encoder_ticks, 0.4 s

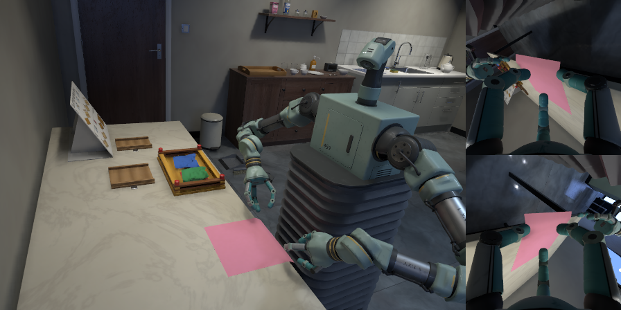R joints 27 53 -50 138 84 -66 6, 323 -76 48, 13 73 -67, 15 65 74, 50, tips 0 -33 146, 29 16 146, -28 17 146. L joints 15 65 -37 131 104 -58 -23, 327 159 46, 11 -75 -65, -13 63 -76, 50, tips 0 33 146, 28 -16 147, -29 -16 146. Torso joints 340. Base. Camera 866 716 693, -42 -80 -43, -90 42 9
2350,2651,1481,3619,3006,1298,2113,50,0,-33,146,29,16,146,-28,17,146,2218,2790,1632,3543,3235,1383,1792,50,0,33,146,28,-16,147,-29,-16,146,340,0,0,2048

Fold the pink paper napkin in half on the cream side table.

2160,2636,1540,3602,2787,1432,2100,50,0,-33,146,29,17,146,-28,16,146,2078,2752,1660,3535,3035,1528,1807,50,0,33,147,29,-16,147,-29,-16,146,340,0,0,2048
